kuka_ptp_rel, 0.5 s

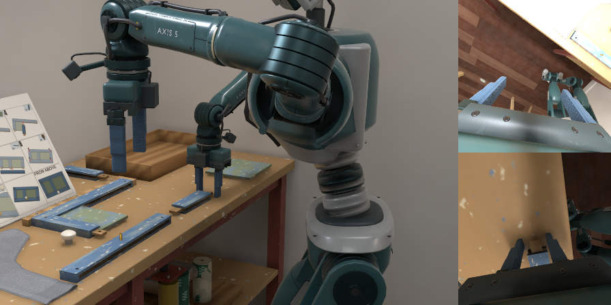R joints 84 79 -118 129 -114 65 -13, 292 -318 15, 0 0 -100, -93 37 0, 44. L joints 12 108 6 122 115 -95 32, 310 379 303, 0 0 -100, 0 -100 0, 110. Torso joints 419. Base. Camera 32 1378 583, 12 -96 -26, -99 -12 1

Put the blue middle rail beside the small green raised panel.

R: PTP_REL {A1 -0.06, A2 -0.05, A3 -0.03, A4 -0.04, A5 -0.01, A6 -0.05, A7 0.03}
R: GRIP(0.0)
